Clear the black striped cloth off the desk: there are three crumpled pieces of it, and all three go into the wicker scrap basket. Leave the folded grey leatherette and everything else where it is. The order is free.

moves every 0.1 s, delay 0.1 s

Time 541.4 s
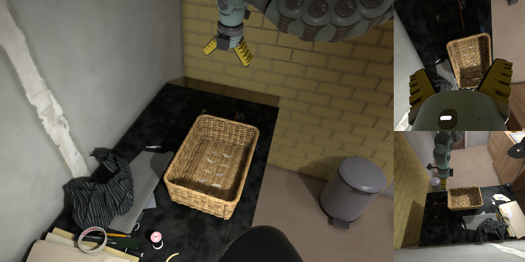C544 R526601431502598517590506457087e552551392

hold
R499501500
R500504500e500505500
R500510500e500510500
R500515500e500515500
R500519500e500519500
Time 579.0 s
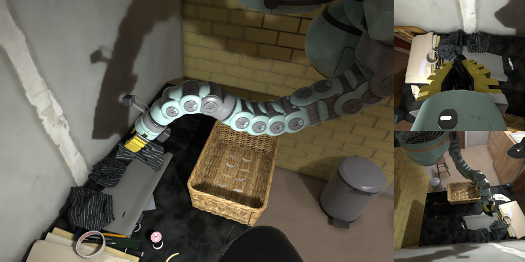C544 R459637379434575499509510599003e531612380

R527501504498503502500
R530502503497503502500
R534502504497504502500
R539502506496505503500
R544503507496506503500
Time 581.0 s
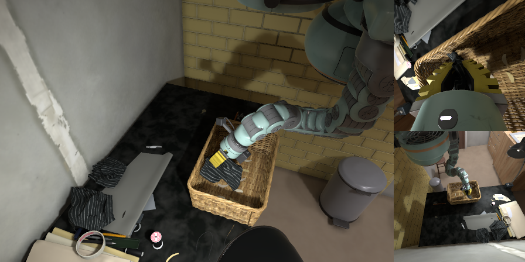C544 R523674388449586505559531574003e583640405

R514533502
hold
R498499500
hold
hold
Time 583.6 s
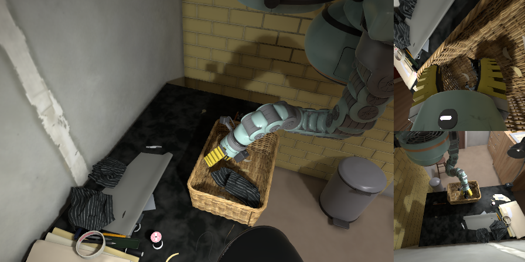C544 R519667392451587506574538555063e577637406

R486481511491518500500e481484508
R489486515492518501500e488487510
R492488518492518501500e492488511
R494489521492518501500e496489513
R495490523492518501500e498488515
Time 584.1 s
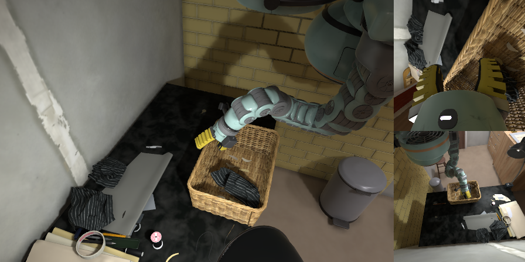C544 R513659400452587508586545523063e571630412

R498492525492518501500e501489516
R499492527492518501500e504488517
R501494527492518501500e506489516
R502495527492518501500e507489516
R504497526492517501500e509491515
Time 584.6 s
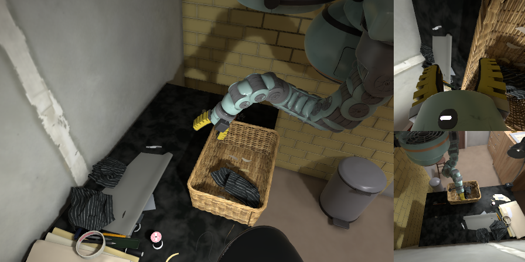C544 R513656413454588511587547489063e573625420

R505497525493517502500e509494512
R507499523492518502500
R508500523492518501500
R509501524492518501500
R509501524492518501500
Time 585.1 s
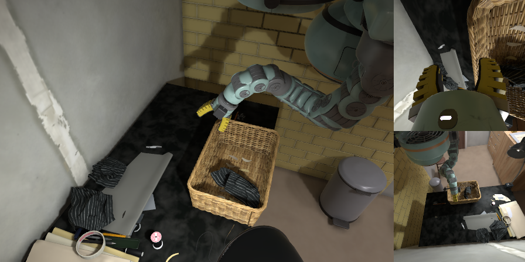C544 R517655425455589513578545457063e577624425

R509502525492518501500e510498510
R509502526493517501500
R510502527493517502500
R511502526492518502500
R512504527492519501500
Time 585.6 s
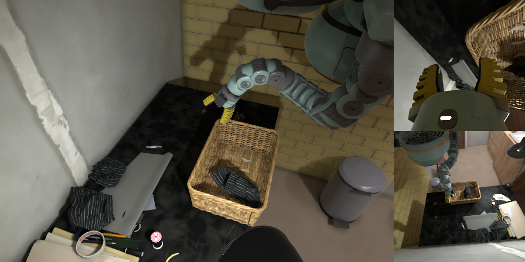C544 R522657438457589514559539430063e582624429

R511504528492518501500
R511505527492518501500
R511505527492518502500
R511506525492518502500
R511507525493518501500
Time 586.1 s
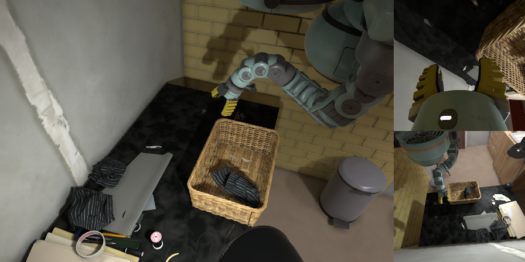C544 R528659451459590514532529410063e586624433

R510507523493518501500
R509508523492518501500
R509509521492517502500
R508511520493517502500
R509521518493518501500
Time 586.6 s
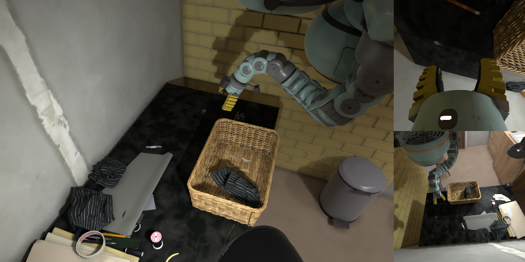C544 R532664462462591514503516401063e587626436

R508531516492518501500
R508543515492518501500
R508549514493517502500
R508553513494517501500
R508551511494515501500
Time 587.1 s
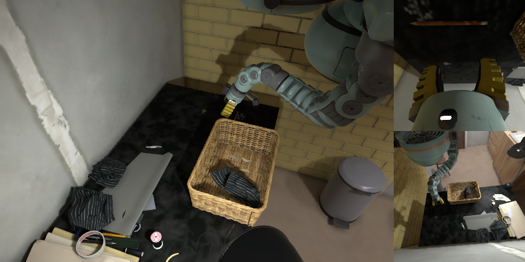C544 R537685470464593513472502404063e584634435

R504533506497510501500
R502513502
hold
hold
hold
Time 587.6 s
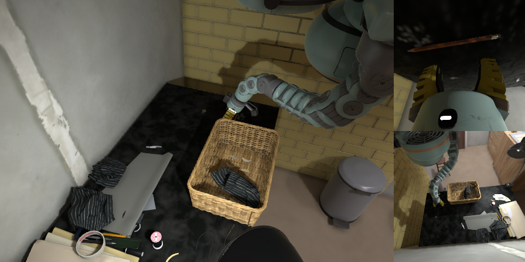C544 R538693471465593513464500407063e582638434

hold
R500507499
R501514498500500499500
R501512497
R501505499
hold
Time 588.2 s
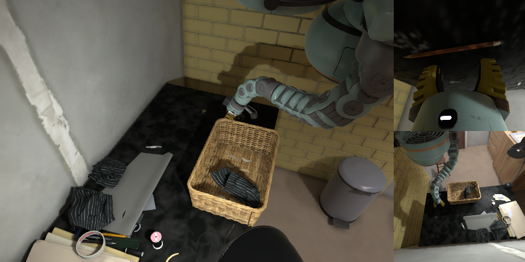C544 R538697471465593513464500407063e581639433

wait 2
R500501500
R500503500
R500506500
R500507500
R500506500
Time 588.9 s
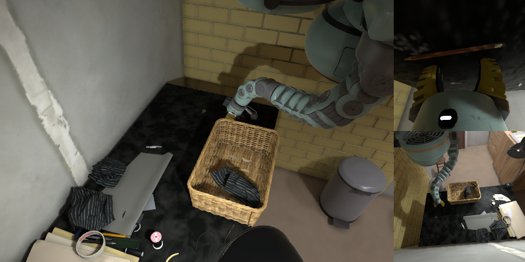C544 R539699471466593513464500407063e580640433

R500505500
R500506500
R500507500500500501500
R500500500500500500497
hold
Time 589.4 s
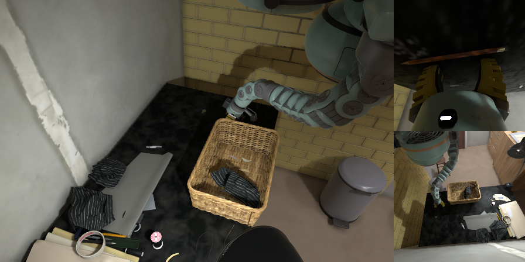C544 R539700471465593513464500407064e580640432

hold
hold
hold
hold
R503500498
R508500496500500501500
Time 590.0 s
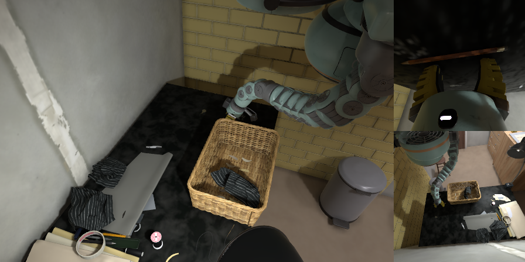C544 R539700471465593513464500407063e580640432

R514501495500497500500
R518501493500491499500
R497500501500501500500
hold
hold
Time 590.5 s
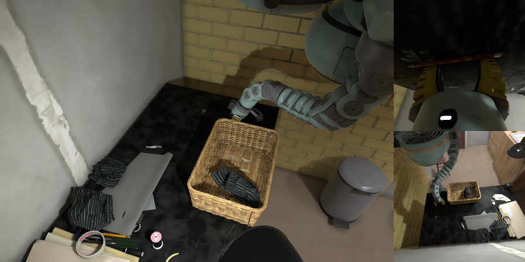C544 R542700470465593513465500406063e584641432

hold
hold
R502500499500499500500
R510501496500494499500
R521502493499489497500
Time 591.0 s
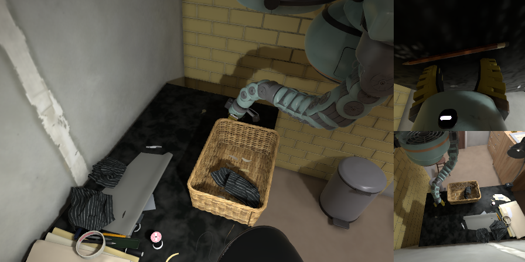C544 R541700470465593513465500406062e585641432

R525502492499486496500
R525501493499484496500
R524501494500484497500
R524501496500484497500
R524500497500485497500
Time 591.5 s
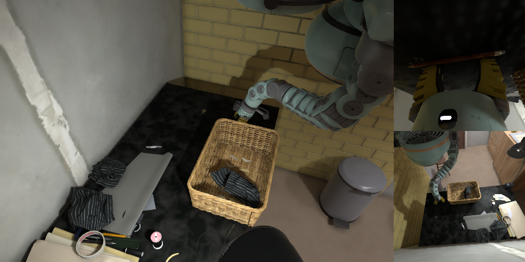C544 R552700466468595504489500401062e594641433

R524500498500485496500
R522500498500485497500
R521499500500485497500
R522499502501485497500
R523499503501485497500
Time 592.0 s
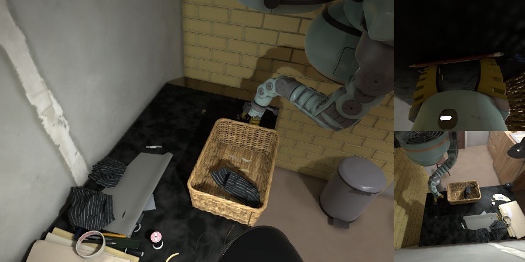C544 R563700465473596496515500401062e600640434

R523499503501485497500
R522499504501485497500
R521499506501485497500
R521499507501485497500
R521498508501485497500
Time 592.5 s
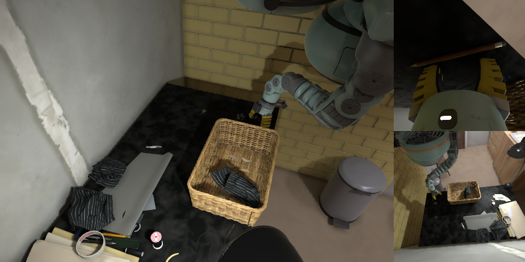C544 R575699467479597491541500409062e603638436

R520498508501485497500
R520499510502485497500
R518500510502486497500
R513501507
R505501503501497499500
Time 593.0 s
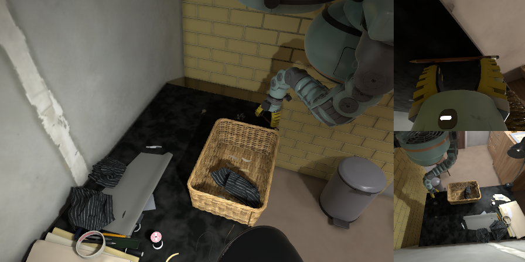C544 R585699471487598489562499421062e602635440

hold
hold
hold
R499499500
R499495500e500496501
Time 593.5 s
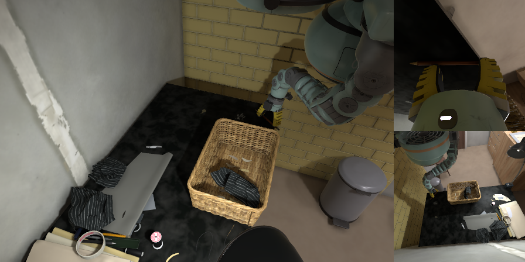C544 R585699471487599489563500422062e602636439

R500487500e500487500
R500479501e500479501
R500475500e500475501
R500474500e500474500
R500477500e499476500
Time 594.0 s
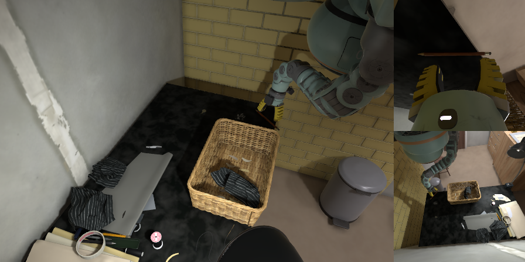C544 R585689471487599489563500422062e603626439

R500484500e498482501
Re499492499
hold
hold
hold
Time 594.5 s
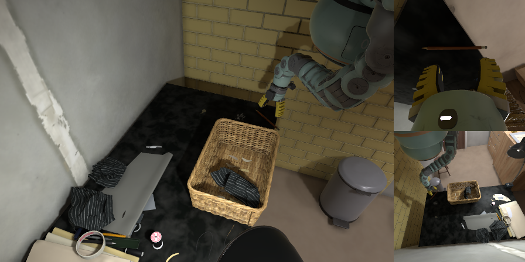C544 R585685471487599489563500422062e602621439

hold
R508500494500506504468
R516500488500512508500
R522501483499516510500
R518501483499517511500
R516501485498517511500
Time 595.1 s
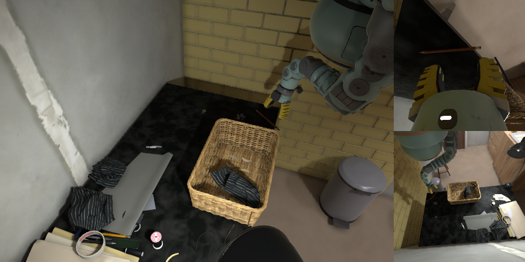C544 R590685467476597493549506413054e618624433

R515502486498516510500
R513501489499516510500
R511501489499516510500
R511501490499516511500
R509502493500516511500
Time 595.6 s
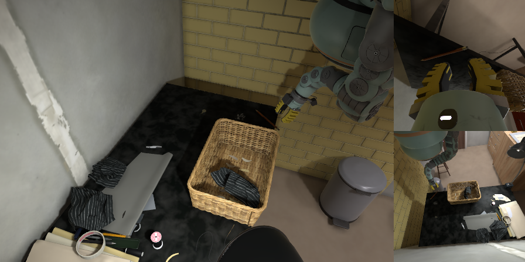C544 R597685460458591501521510403033e632627422

R507502493500516511500
R506502494500516510500
R505502495500517510500e513504480
R505503495499516510500e512502481
R504503496499516510500e510503483
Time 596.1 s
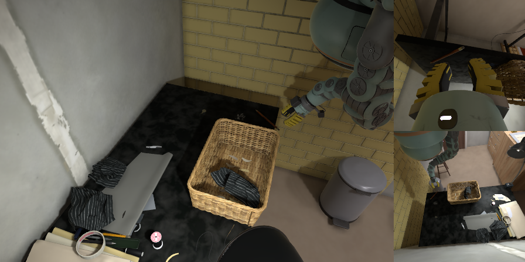C544 R600686457445582515490511401033e639629412

R503503497500516511500e508505483
R502504497500516510500
R502504498500516510500e506505484
R500504499500516510500e505505486
R501505499499516510500e503507485
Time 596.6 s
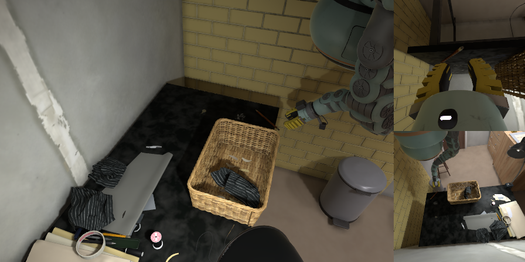C544 R601688456438572531462506408033e642632404

R499506499499515510500e500509486
R498511501500513508500e497512490
R496519502500508505500e493514499
R494526505e488516506
R492523505e487514509
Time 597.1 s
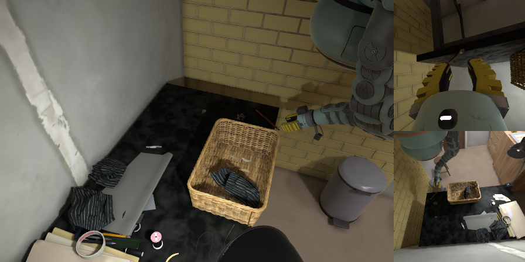C544 R601694456437564543443499418033e639639401

R493518504
R493512504
R494510505
R495505503
hold
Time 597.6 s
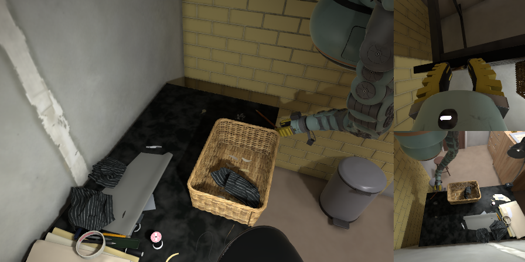C544 R597702459436564543443499418033e634643405

hold
hold
hold
R501500503
R503500505
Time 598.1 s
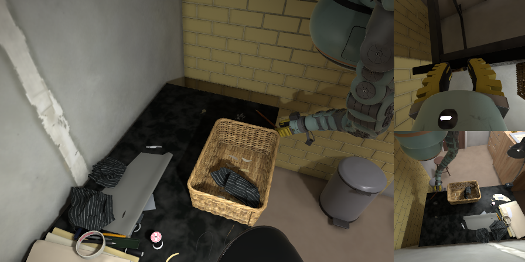C544 R597702459437564543443500418033e634643405

R504500507
R504500507500501500500
R503500507
R503500506
R504500506
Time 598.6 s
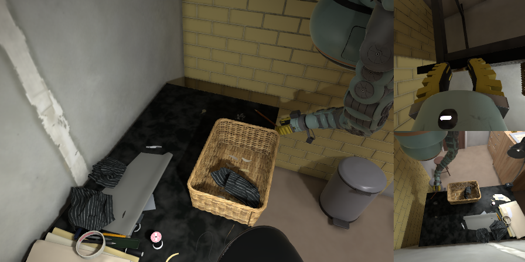C544 R599702462437564544443500418033e632643408

R504500507
R504500507
R503500507
R504501506
R504501506500500499500
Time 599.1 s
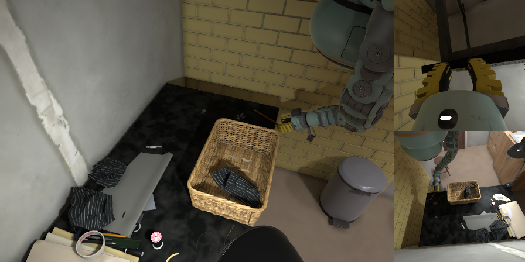C544 R601702466437564544443500418033e631642412

hold
hold
hold
hold
R502499502
R505499503
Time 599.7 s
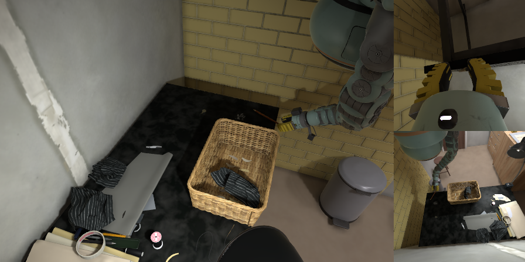C544 R602702467437565544443500418033e630642413

R507500504
R507501503
R507501503
R506500503
R505499504
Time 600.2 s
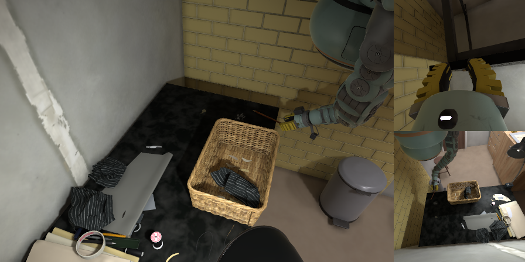C544 R605702468437564544443500418033e630641416

R506500504
R508501503e494495512
R506500503e492494514
Re493495510
R501500501500500500500
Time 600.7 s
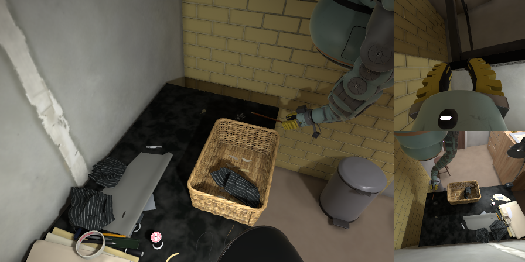C544 R608702470437564544442500418033e627639421

hold
hold
hold
R496501496
R493501493501499500500
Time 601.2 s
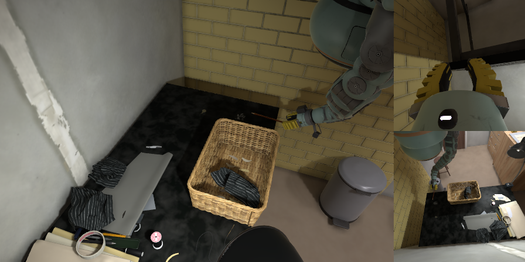C544 R607702470437564544442500418033e627639421

R491501494501497501500
R490500499502496503500
R485500504502496504500e484496521
R485499504502496503500e489497518
R492499503501497501500e497498511
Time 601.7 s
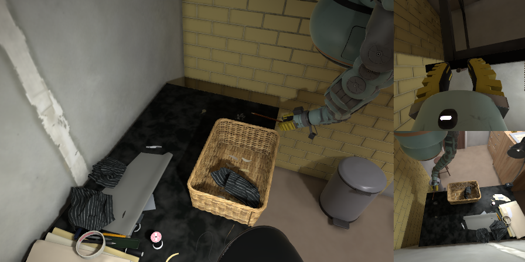C544 R601703469432560542447500415033e624639424

Re500499505
hold
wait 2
R500500500500500500467
hold
hold
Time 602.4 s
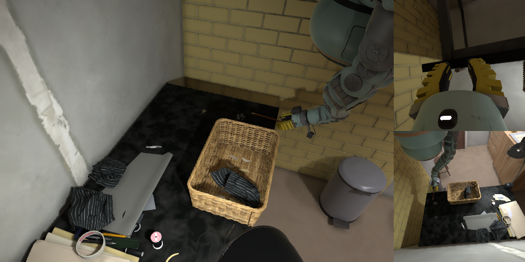C544 R601702469432560541449500414033e624639425

hold
hold
hold
hold
hold
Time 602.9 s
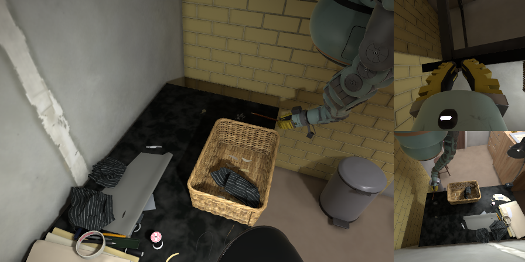C544 R601702469432560541449500414002e624639425

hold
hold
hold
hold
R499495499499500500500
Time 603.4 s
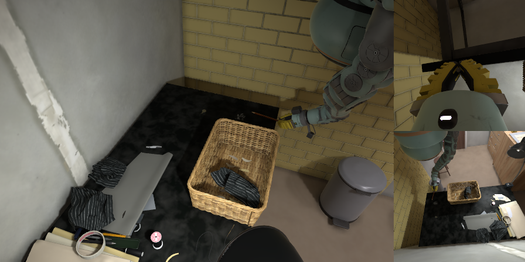C544 R601702469431560541449500414000e624639425

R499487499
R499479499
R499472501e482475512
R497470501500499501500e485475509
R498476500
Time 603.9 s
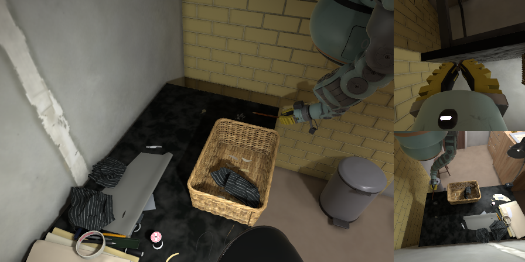C544 R601692469432561541449501414011e616628430

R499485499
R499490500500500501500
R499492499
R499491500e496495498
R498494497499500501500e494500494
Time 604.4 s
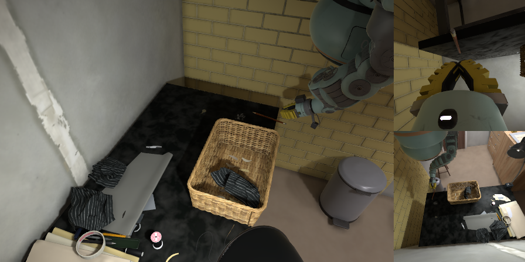C544 R601686469432560541448500414000e614624431

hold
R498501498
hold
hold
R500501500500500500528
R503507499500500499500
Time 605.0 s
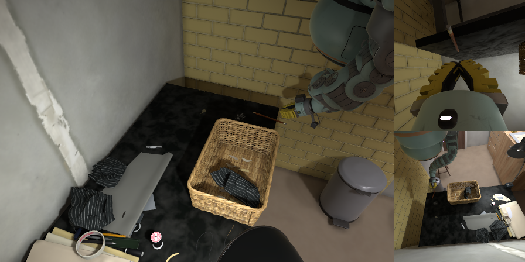C544 R600685469431560541448499414000e613624430

R505514497499500498500
R507519497499501498500
R504519499499501498500
R501519501500500498500
R499520501
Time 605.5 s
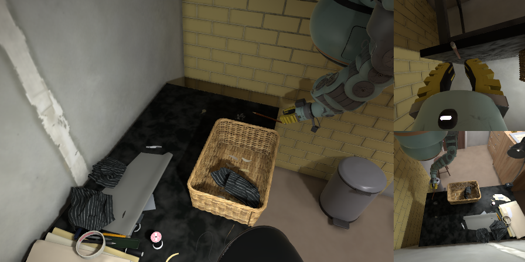C544 R602693468433562540448499415029e616631428

R498518502
R496517503
R496514504
R497511503500501499500
R498505502
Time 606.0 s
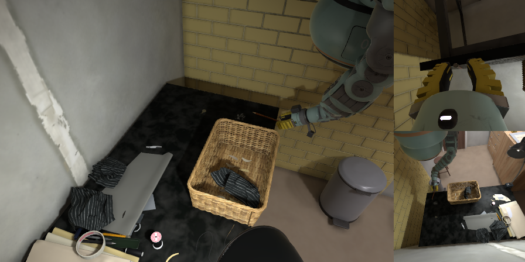C544 R600702469433563540448500414030e623639422

hold
hold
hold
hold
R500500501500500500477
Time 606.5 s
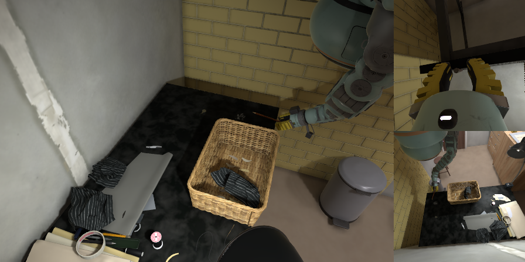C544 R600702469434563541448500415030e622639422

hold
hold
hold
hold
hold
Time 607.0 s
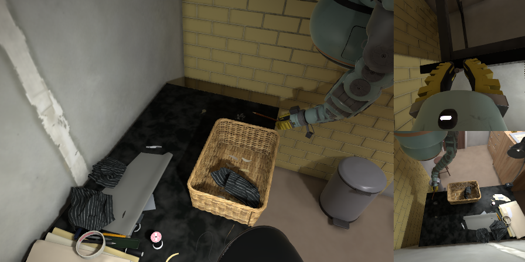C544 R600703469434563541448500415009e622639423

hold
hold
hold
hold
R500500500500500500493
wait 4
